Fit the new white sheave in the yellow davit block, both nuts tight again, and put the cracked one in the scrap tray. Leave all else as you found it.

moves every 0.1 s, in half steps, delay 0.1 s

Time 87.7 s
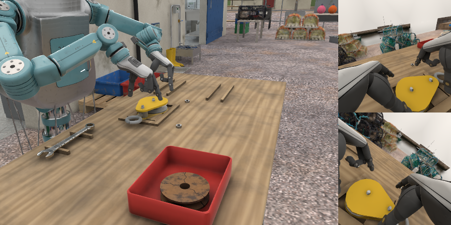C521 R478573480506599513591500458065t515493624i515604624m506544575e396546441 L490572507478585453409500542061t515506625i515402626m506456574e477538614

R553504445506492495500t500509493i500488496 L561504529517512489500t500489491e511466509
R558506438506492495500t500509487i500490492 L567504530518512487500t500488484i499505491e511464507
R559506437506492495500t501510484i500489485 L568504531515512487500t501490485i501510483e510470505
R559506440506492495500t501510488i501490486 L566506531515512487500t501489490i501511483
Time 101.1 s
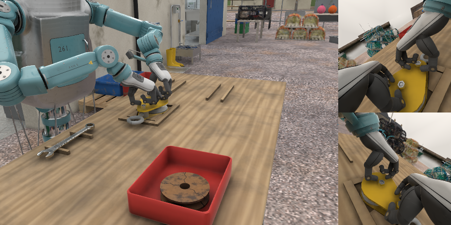C521 R477583484501597526600500496013t517527607i517566607m506543574e387550439 L488583499483597481426500567014t518474607i517434608m506457574e478535599

R492500423 L442500444e491502442
R531502435 L472500430
R545504460i499498499 L521504454i501507499
R536500546i500498499 L562500511
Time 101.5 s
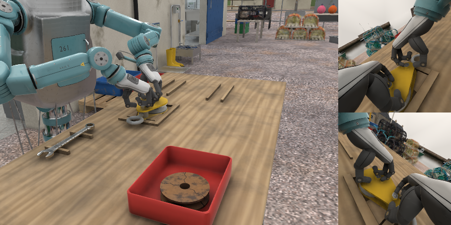C521 R474584475501597525600500496013t517528606i518568609m506543574e383547435 L479584494482597481426500567013t517473607i517431608m506457574e476536593

R517498582 L562500558i500501500
R491498557 L526500552
R482504507 L498502523t495496498
R484502472 L470502486t499499499
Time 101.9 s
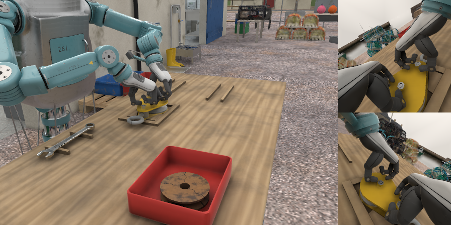C521 R478583483501597526600500496013t516527607i518566608m506543574e388550439 L488584498483597481426500567015t519475608i517434608m506457574e477535598

R490500467 L471498478
R498500479 L486500486
hold
L500500500
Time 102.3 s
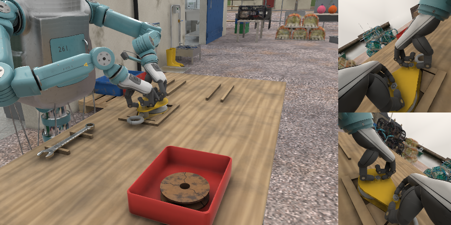C521 R475584479501597526600500496012t517527606i518566608m506543574e385549437 L483584496483597481426500568012t517473606i517434608m506457574e477536596

hold
hold
R503500513 L509500511
R505500527 L518500521e505490522
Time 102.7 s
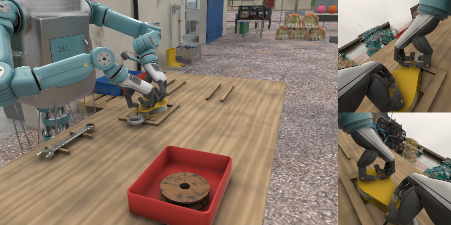C521 R476584479501597526600500496012t517527606i518566608m506543574e385549437 L483584496483597481426500568012t517473606i517434608m506457574e477536596

R496500527 L509500526
R481500511 L491500523
R477502475 L468502496
R486500444 L455500465
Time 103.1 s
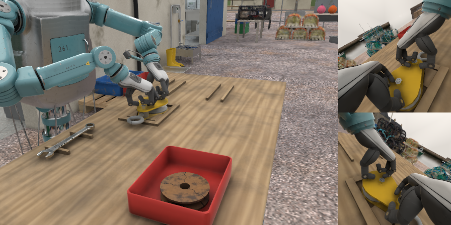C521 R474584483501597526600500496012t517527606i518566608m506543574e385550438 L485584501483597481426500568012t517473606i517434608m506457574e478535600

R514500446e496482485 L472500448
R536502459 L503502451i501506498
R537498516 L538500486
R523498559 L554498530i500501500
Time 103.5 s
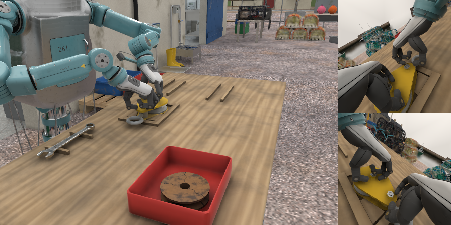C521 R476584474501596526600500496013t517527606i518567608m506543574e384547436 L481584493483597481426500568013t517473606i517433608m506457574e476536592

R490500556t501501500 L527498550e512492548
R466500531 L493500548i500499500e508496546
R462502480 L458502509
R476498444 L446500470
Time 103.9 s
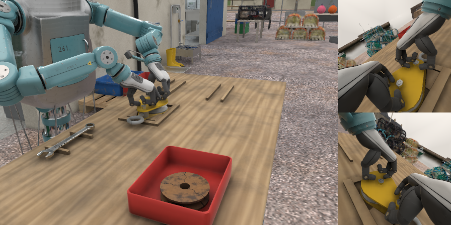C521 R476584483501597526600500496013t517527607i518566608m506543574e386549438 L486584500483597481426500568013t517473606i517434608m506457574e478535600

R510500447 L470500449i500501500
R539504462 L504502449i501506499
R538500517 L539500488
R522498557 L553500531i500501500
